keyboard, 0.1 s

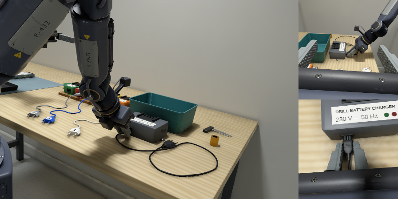R -44 311 736, 34 76 55, 86 0 -52, 17. L -317 67 916, 87 7 -50, -50 3 -87, 110. Camera 332, 3 26 97, 99 -12 0

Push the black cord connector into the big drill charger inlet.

R> d1 w2 x17 L> s1
